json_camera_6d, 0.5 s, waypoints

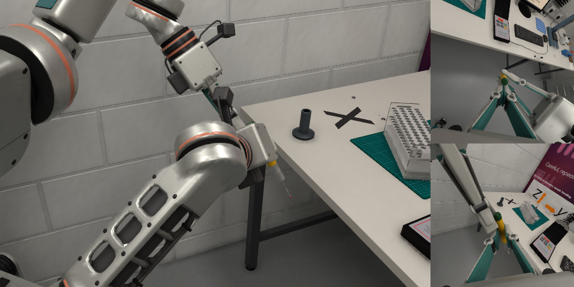R 86 9 806, 35 -4 93, 86 -39 -34, 14. L 49 -14 799, 57 79 23, 18 15 -97, 0. Camera 716, 1 -84 -54
{"right": {"position": [0.086, 0.009, 0.806], "rotation": [-0.378, -0.920, 0.102, 0.856, -0.390, -0.340], "gripper": 0.014}, "left": {"position": [0.049, -0.014, 0.799], "rotation": [0.803, -0.593, 0.055, 0.180, 0.154, -0.972], "gripper": 0.000}}

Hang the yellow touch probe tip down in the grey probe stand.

{"right": {"position": [0.085, 0.008, 0.805], "rotation": [-0.379, -0.920, 0.102, 0.855, -0.390, -0.341], "gripper": 0.000}, "left": {"position": [0.040, -0.010, 0.801], "rotation": [0.800, -0.598, 0.051, 0.176, 0.152, -0.973], "gripper": 0.000}}
